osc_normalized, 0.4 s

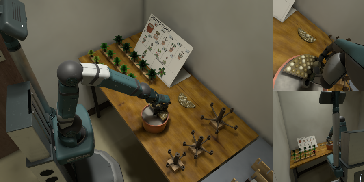R 535 7 876, -1 -3 -100, 100 2 -1, 7, tips 18 31 107, 19 61 108, 7 44 63. Base. Camera 180 -699 1976, 19 61 -77, 96 -30 0

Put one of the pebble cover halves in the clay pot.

[0.002, -0.002, -0.107, 0.007, -0.018, -0.015, 1.00, 0.000, 0.000, 0.000, 0.000, 0.000, 0.000, 0.000, 0.000, 0.000, 0.000, 0.000, 0.000]
